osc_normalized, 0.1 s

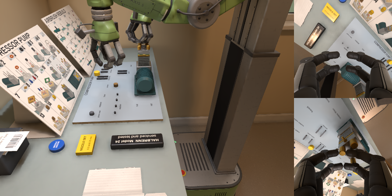R 390 -43 997, 18 21 -96, -78 63 0, 15, tips 19 -17 131, 18 14 131, -18 9 130, -18 -8 131. L 490 239 1012, 0 0 -100, 65 -76 0, 15, tips 19 15 131, 18 -16 131, -18 -15 130, -18 15 130. Base. Camera 390 846 1278, -4 -83 -55, -100 5 0

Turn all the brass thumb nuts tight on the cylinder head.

[0.007, -0.010, 0.002, 0.000, 0.001, -0.139, 0.80, 0.000, 0.016, -0.009, 0.000, -0.015, -0.011, 0.000, -0.005, -0.009, 0.000, 0.008, -0.008, 0.000, 0.000, 0.000, 0.000, 0.000, 0.000, 0.76, 0.000, 0.000, 0.000, 0.000, 0.000, 0.000, 0.000, 0.000, 0.000, 0.000, 0.000, 0.000, 0.000, 0.000, 0.000]
